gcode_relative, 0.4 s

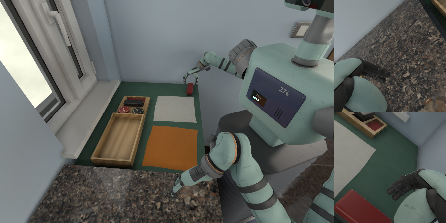R 84 -566 73, 10 15 -98, 86 -50 1, 60, tips 13 3 105, 18 75 105, 4 75 105. L 420 114 155, 0 0 -100, -100 0 0, 81, tips 13 10 103, 18 -89 104, 3 -90 105. Base. Camera 550 297 663, -24 -71 -66, -95 33 0

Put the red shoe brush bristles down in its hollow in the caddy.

T1 G91 G1 X-1.3 Y0.7 Z-19.6 A0.0 B0.7 C0.0 S59.6
